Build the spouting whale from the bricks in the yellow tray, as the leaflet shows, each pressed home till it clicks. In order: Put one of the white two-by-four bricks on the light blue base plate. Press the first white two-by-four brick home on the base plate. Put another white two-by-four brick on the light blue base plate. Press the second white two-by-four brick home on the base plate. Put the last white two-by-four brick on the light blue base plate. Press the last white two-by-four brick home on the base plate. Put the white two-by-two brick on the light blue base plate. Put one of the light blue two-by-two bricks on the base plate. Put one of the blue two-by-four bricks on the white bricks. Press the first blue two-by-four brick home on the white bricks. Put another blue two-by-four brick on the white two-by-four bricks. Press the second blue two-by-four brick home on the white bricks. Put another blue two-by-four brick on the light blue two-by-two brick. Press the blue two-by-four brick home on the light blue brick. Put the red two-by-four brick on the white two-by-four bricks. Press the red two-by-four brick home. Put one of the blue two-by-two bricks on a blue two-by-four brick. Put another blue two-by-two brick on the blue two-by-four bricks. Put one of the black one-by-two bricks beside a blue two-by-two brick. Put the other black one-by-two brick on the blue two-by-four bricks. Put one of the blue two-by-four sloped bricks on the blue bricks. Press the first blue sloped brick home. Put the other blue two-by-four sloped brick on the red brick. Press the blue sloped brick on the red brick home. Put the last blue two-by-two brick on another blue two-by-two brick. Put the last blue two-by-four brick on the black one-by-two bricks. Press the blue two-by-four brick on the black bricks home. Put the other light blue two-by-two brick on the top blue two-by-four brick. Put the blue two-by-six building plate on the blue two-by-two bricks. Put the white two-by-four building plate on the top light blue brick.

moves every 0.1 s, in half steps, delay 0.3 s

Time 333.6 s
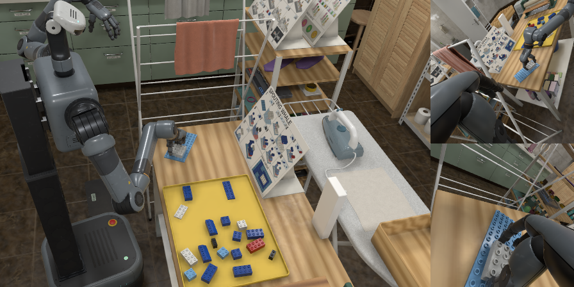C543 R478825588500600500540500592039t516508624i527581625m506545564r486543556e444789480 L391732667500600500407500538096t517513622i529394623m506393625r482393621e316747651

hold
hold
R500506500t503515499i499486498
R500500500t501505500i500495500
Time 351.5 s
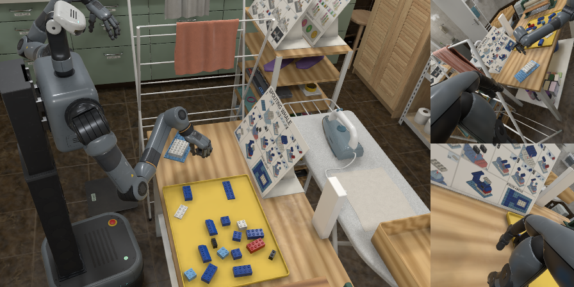C543 R511814561502600500596498474025t517516624i526572625m506543574r487540567e445792493 L391732667500600500407500538096t517513622i529394623m506393625r482393621e316747651

R547500409500488500500e489478428
R548500408500488500500e488476429
R548498408500488500500e489474437
R548498408500488500500e489472441
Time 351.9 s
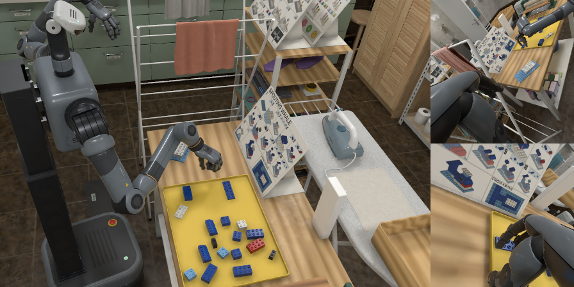C543 R521814541501600500599499483025t517518623i526575625m506543575r487540567e444787476 L392732667500600500407500538096t517513622i529394623m506393625r482393621e316747651

R549500410500488500500e489468445
R549500410500488500500
R547500409500488500500
R548500408500488500500
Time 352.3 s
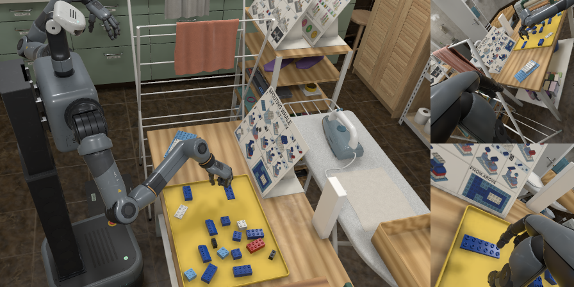C543 R531814523500600500600500492025t517518623i526575625m506543575r487540567e442781463 L391732667500600500407500538096t517513622i529394623m506393625r482393621e316747651

R548498408500488500500
R547500409500488500500
R544504415500488500500
R534512436500492500500
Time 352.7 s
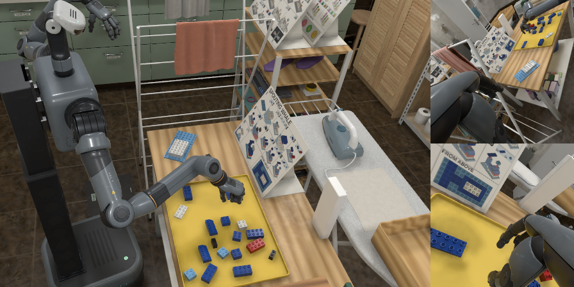C543 R541814503500600500600500502025t517518623i526575625m506543575r487540567e441774454 L391732667500600500407500538096t517513622i529394623m506393625r482393621e316747651

R523516458501496498500
R511512478501498498500
hold
hold
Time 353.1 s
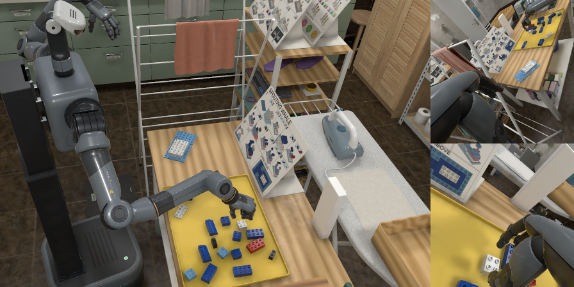C543 R549816489500600500600500509025t517518623i526575625m506543575r487540567e442769451 L392732667500600500407500538096t517513622i529394623m506393625r482393621e316747651

hold
hold
hold
R499500502
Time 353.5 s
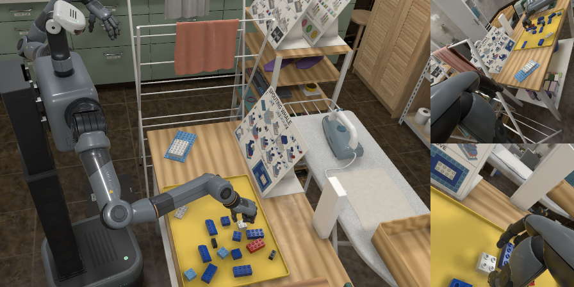C543 R549816488500600500600500509025t517518623i526575625m506543575r487540567e441769450 L392732667500600500407500538096t517513622i529394623m506393625r482393621e316747651

hold
R499500502
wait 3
R499510502
R498520504
R499526502
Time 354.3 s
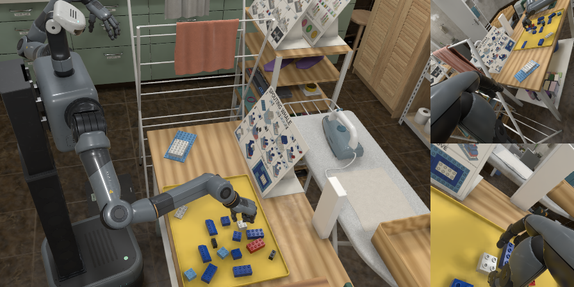C543 R549816488500600500600500509025t517518623i526575625m506543575r487540567e441770451 L392732667500600500407500538096t517513622i529394623m506393625r482393621e316747651

R498528499t500503500i500497500
R498526499t500505500i500495500
R500520500t500505500i500495500
R500512500t500504500i500495500
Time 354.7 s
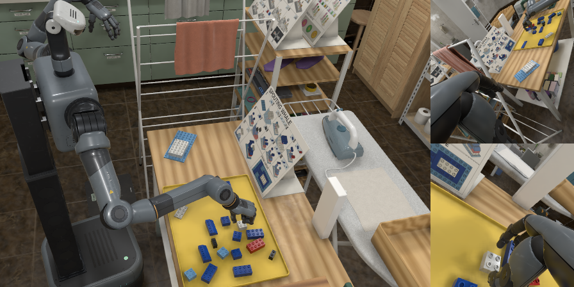C543 R549821488500600500600500509025t517518623i526575625m506543575r487540567e441771452 L391732667500600500407500538096t517513622i529394623m506393625r482393621e316747651

R500508500t500504500i500499500
Ri500501500
Ri500495499
Rt501509498i499487497m500500498r500500498
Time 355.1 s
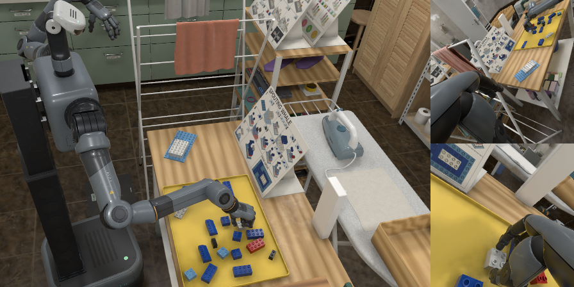C543 R549825488500600500600500509016t517523624i526569625m506543575r487540567e441772453 L391732667500600500407500538096t517513622i529394623m506393625r482393621e316747651

R500500500t501516495i498481494m500500497r500500497
R500496500t502519495i499482494m500500497r500500497
R500478500t503520495i499481494m500500497r500500497
R497460505500496500500m500500497r500500497e504480484
